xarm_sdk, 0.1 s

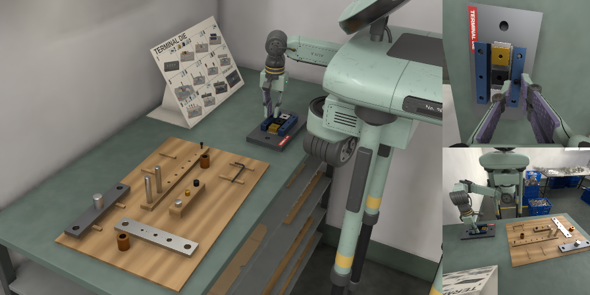R 512 -254 917, -1 0 -100, 99 10 -1, 16. Base. Camera -77 1091 1707, 43 -72 -54, -86 -51 1
arm.set_servo_cartesian([512.3, -253.6, 917.3, -179.5, 0.2, 96.0])
arm.set_gripper_position(114)
base.move(0.0, 0.0, 0.0)

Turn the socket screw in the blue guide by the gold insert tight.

arm.set_servo_cartesian([516.3, -252.4, 917.3, -179.5, 0.2, 126.0])
base.move(-0.2, 0.0, 0.0)
